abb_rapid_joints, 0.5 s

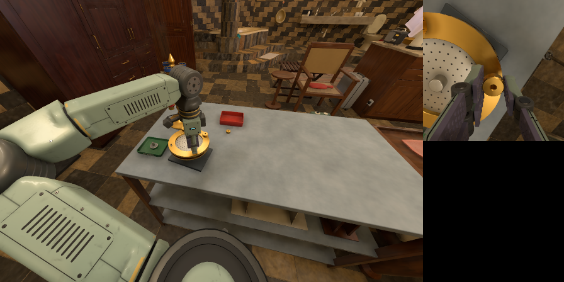R joints -71 111 74 119 64 93 -153, 615 43 135, 0 0 -100, -98 -20 0, 23. Torso joints 591. Base. Head -3 44. Camera 238 -5 525, 72 -4 -69, -5 -100 0
MoveAbsJ [-70.8,111.0,74.2,118.7,64.1,93.2,-152.9], vmax, fine, tool0;
g_MoveTo 22.5;
Set_torso [591.2];
Set_base [0.0,0.0,0.0];
Set_head [-3.1,43.9];

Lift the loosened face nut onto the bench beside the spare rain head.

MoveAbsJ [-55.2,107.2,72.1,107.8,67.8,101.1,-104.7], vmax, fine, tool0;
g_MoveTo 0.0;
Set_head [-3.2,43.9];
